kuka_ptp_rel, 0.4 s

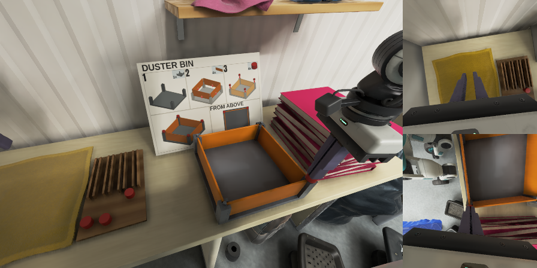R joints 106 86 -88 133 -76 102 -27, 299 -342 111, 0 0 -100, 97 -25 0, 2. L joints 130 57 -123 91 -77 79 29, 534 373 163, 25 1 -97, 2 -100 0, 20. Torso joints 211. Base. Head -15 42. Camera 150 -21 437, 72 -19 -67, -26 -97 0

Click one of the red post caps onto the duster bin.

R: PTP_REL {A1 1.02, A2 -0.75, A3 1.49, A4 -0.51, A5 1.81, A6 1.72, A7 0.66}
R: GRIP(6.2)
L: PTP_REL {A1 0.00, A2 0.22, A3 -0.05, A4 0.17, A5 -0.09, A6 -0.11, A7 -0.01}
SET_torso({t1 0.9})
